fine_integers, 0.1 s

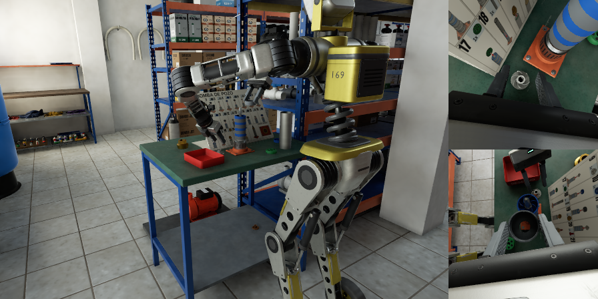R 439 33 243, -8 58 -81, 99 15 0, 52. L 472 192 67, 20 -60 -78, -95 -31 0, 46. Base. Camera -651 853 426, 81 -50 -30, -53 -85 -2
43869,3288,24319,-17080,-19788,-5539,5212,47159,19228,6661,21324,-15579,7605,4624,0,0,0

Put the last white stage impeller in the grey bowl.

44086,7289,24985,-19445,-17901,-6316,4821,47164,19238,6656,21323,-15579,7606,4624,3,2,1
